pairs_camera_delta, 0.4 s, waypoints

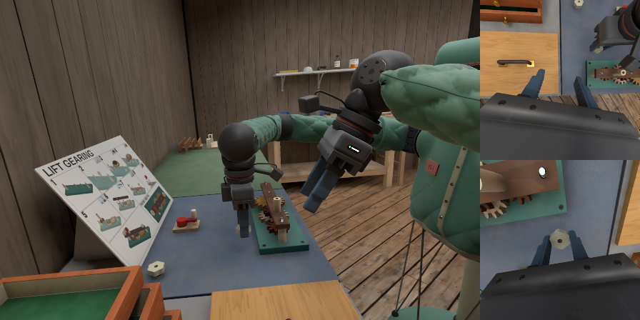R 8 162 618, 6 97 25, 12 25 -96, 35. L 120 62 439, -44 85 29, 16 -24 96, 58. Base. Camera 380, -7 -97 -25

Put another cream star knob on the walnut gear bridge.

R: position x=+36 y=-66 z=+116 rotation rx=-1.5 ry=-23.3 rz=-6.4 grip=-35 | L: position x=-99 y=+35 z=+41 rotation rx=-1.9 ry=+25.1 rz=-3.2 | base forward=+0 left=+0 turn_left=+0.0
